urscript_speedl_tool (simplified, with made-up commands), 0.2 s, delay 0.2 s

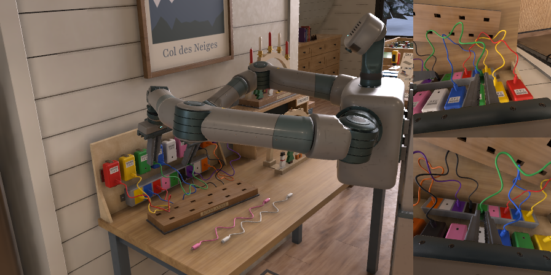R -112 635 1570, -36 87 34, -67 1 -74, 11. L -229 571 1436, -19 97 17, -66 0 -75, 11. Base. Camera 784, -2 32 95, 100 5 0

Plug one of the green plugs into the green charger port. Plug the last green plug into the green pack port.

right: speedl(in_tool([0.017, 0.003, 0.124, 0.00, 0.00, 0.00]), a=5)
right: rq_move(255)
left: speedl(in_tool([0.001, 0.001, -0.001, 0.00, 0.00, 0.00]), a=5)
left: rq_move(254)
set_base([0.000, 0.000, 0.00])
